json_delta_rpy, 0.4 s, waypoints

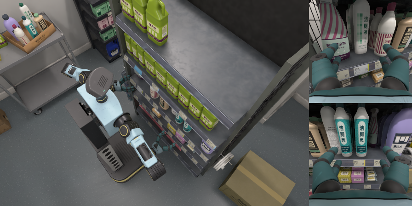R 285 -346 110, 100 1 0, 1 -100 0, 100, tips 18 -58 131, 19 58 131, -19 58 131, -19 -57 131. L 358 216 106, 94 -33 0, -33 -94 0, 100, tips 18 58 131, 19 -58 131, -19 -58 131, -19 58 131. Base. Camera -96 -738 1655, 28 39 -88, 78 -63 -3

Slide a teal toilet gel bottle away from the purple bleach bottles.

{"done": true}
